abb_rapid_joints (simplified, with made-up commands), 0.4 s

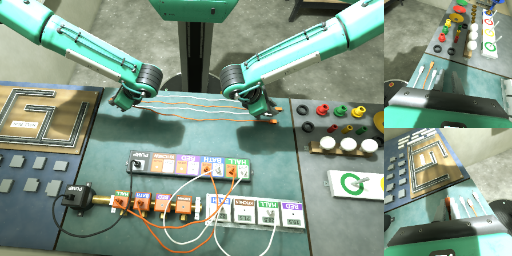R joints 108 25 -128 115 95 -102 7, 461 -247 113, -11 -71 -70, -97 22 -6, 12. L joints 111 30 -129 117 91 -103 -2, 468 284 130, -8 72 -69, 99 12 2, 19. Torso joints 653. Base. Camera 858 50 747, -44 -3 -90, -7 100 0
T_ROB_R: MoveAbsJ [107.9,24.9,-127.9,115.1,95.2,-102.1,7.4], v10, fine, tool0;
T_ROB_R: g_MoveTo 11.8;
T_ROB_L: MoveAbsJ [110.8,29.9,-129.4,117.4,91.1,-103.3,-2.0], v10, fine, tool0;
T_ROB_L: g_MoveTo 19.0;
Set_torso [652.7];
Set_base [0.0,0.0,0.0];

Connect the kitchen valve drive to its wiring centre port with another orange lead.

T_ROB_R: g_MoveTo 0.0;
T_ROB_L: MoveAbsJ [104.4,25.0,-134.6,118.8,83.1,-103.9,0.1], v150, fine, tool0;
Set_base [0.1,-0.1,0.0];
